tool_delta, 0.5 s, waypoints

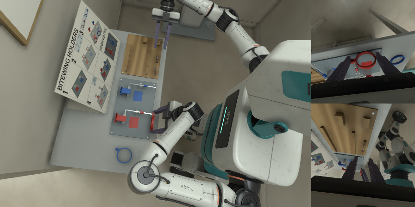R 122 860 557, -9 71 -70, 99 0 -12, 38. L 101 915 174, -46 89 1, -14 -6 -99, 87. Base. Camera 960, 11 95 28, 99 -11 0

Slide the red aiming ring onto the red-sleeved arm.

L473501513501500499490 B499500500
